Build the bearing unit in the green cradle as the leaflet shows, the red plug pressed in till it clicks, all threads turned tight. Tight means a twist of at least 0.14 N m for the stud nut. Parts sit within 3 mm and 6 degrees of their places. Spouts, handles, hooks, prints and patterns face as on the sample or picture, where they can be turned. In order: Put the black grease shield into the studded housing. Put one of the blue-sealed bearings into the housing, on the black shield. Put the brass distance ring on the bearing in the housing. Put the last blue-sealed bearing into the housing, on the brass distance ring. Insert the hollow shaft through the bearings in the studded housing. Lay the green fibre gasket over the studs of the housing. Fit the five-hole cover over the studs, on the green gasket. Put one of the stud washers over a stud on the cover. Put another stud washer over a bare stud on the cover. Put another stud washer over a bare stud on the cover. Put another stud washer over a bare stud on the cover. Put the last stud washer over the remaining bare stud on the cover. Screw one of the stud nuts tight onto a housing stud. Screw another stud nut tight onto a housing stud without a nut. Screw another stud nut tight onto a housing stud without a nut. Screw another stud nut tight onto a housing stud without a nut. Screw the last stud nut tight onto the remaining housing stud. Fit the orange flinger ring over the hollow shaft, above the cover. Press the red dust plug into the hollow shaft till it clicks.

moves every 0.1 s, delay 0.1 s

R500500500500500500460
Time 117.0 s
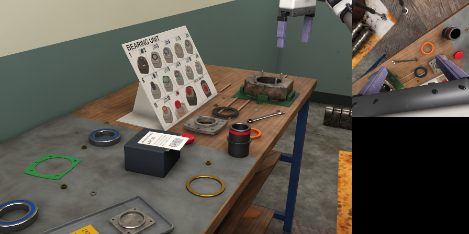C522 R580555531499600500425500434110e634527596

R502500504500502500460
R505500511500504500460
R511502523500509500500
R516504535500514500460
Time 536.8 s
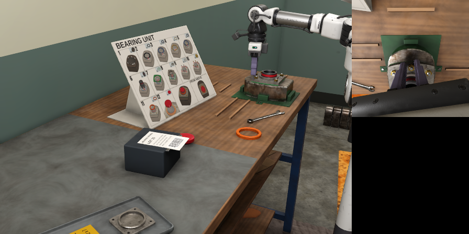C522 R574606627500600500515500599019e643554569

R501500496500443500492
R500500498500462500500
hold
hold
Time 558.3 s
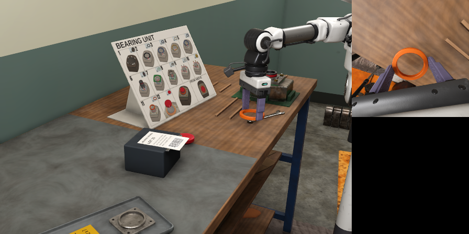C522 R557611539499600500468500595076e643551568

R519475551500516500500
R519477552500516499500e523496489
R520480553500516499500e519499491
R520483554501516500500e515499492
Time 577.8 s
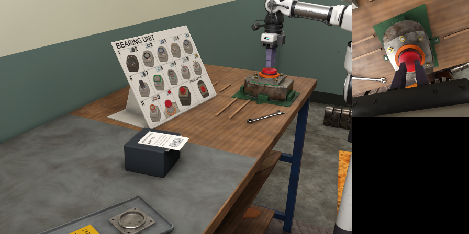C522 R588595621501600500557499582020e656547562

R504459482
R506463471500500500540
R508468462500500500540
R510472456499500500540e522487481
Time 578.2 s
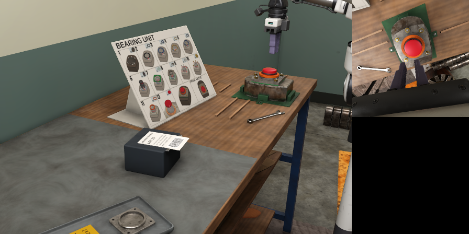C522 R590579614501600501557499583020e658540558

R510474455499500500540
R509476458499500500540
R507482468499500500540
R505488479499500500537
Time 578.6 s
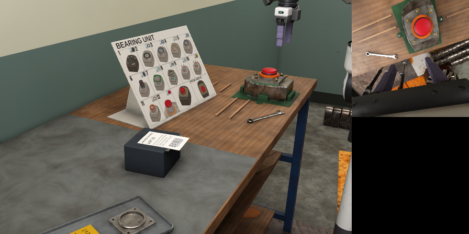C522 R594567595500600501556499583080e668533549

R502495490
hold
R500501499
hold
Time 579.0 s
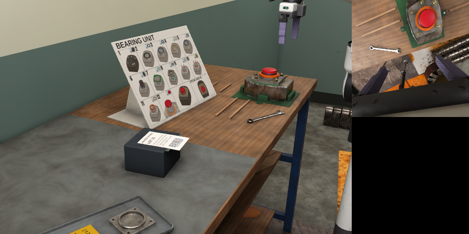C522 R595565592500600500556499583110e669533548

hold
hold
hold
hold
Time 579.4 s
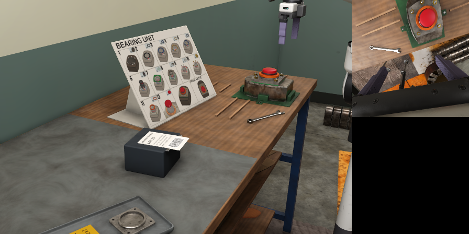C522 R595565592500600500556500583110e669533548

hold
hold
hold
hold
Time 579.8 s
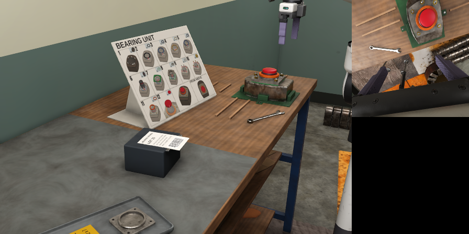C522 R595565592500600500556500583110e669533548

done
